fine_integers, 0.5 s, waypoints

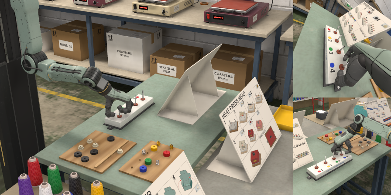R 465 129 41, 0 0 -100, 50 87 0, 26, tips 22 26 129, 22 88 131, 8 53 92, -14 49 80. Base. Camera 1587 -1248 988, -52 74 -43, 82 57 -2
46530,12949,4070,8123,30345,1,2577,2231,2555,12867,2230,8753,13054,776,5330,9247,-1354,4875,7986,0,0,0

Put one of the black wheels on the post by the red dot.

47713,10246,9711,9324,29996,15,2504,2234,2532,12867,2231,8652,13053,776,5232,9039,-1352,4877,7957,12,-1,0
